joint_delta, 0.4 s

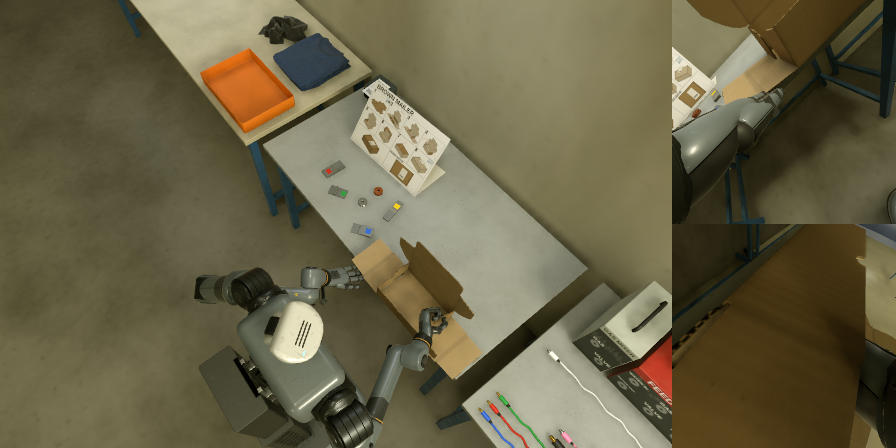R joints -9 15 -30 101 -17 -10 -53, 572 -119 858, 93 -24 -28, 24 97 -1, 0, tips 16 34 108, 24 49 109, 6 45 63, -14 43 56. L joints -30 41 -30 127 -4 -48 37, 353 215 776, 0 0 -100, -99 17 0, 26, tips 57 -103 74, 33 -142 97, 6 -150 106, -22 -144 97. Torso joints 699. Base. Camera 25 -288 2438, 26 39 -88, 80 -59 -3

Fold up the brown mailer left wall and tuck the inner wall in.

R492468519470479548478501t505521485i499486490m500500500r500500500 L548704552569747554388501i500498498m500496495r500499499 B500500500
